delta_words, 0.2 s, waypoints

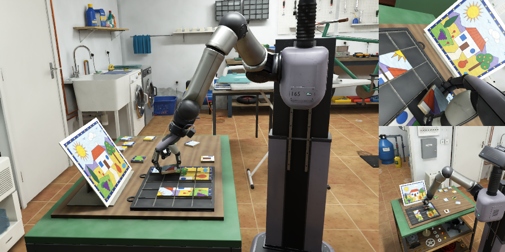R -80 408 966, 14 99 0, -99 14 0, 46, tips 13 10 105, 20 69 105, 5 69 105, -8 36 47. Base. Camera 1266, -1 27 96, 100 4 0

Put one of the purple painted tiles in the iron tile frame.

R right 1 down 9 near 4 cw 5 close 15t501511499i500494499m500494499r500500500 B500500500
